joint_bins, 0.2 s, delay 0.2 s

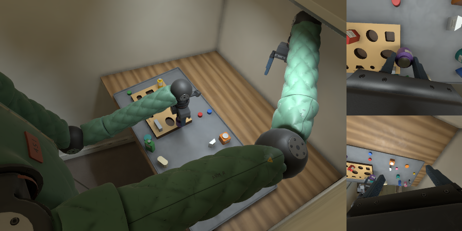R joints 73 15 -66 53 67 -110 13, 974 -127 367, -24 -12 -96, 35 -93 3, 110. L joints 11 4 -20 103 8 -112 3, 658 93 110, 0 0 -100, -32 -95 0, 44. Torso joints 941. Camera 233 -410 1085, 34 46 -82, 79 -61 -1

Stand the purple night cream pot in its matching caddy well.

128 128 128 128 128 128 128 255 126 138 138 131 136 128 120 79 128
